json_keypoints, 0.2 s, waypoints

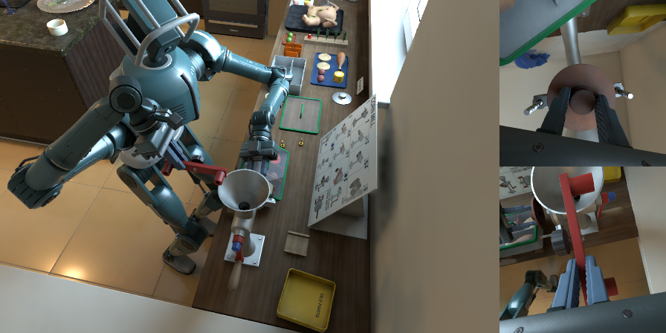R 327 -316 385, 40 10 -91, 23 -97 -1, 10. L 449 -147 187, 30 -90 -31, 91 18 36, 32. Base. Camera 712 -741 1020, -28 58 -76, 90 43 0
{"right": {"points": [278.6, -328.1, 493.6, 323.6, -301.2, 384.7, 330.5, -330.1, 384.4]}, "left": {"points": [412.9, -38.7, 224.2, 473.2, -141.8, 195.9, 425.8, -151.4, 177.3]}, "base": [0.0, 0.0, 0.000]}

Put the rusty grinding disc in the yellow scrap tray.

{"right": {"points": [277.6, -328.5, 494.4, 324.1, -306.2, 385.6, 328.8, -325.8, 385.5]}, "left": {"points": [415.1, -7.5, 244.7, 455.2, -110.0, 196.0, 436.8, -111.5, 188.1]}, "base": [-0.1, 0.1, 0.000]}
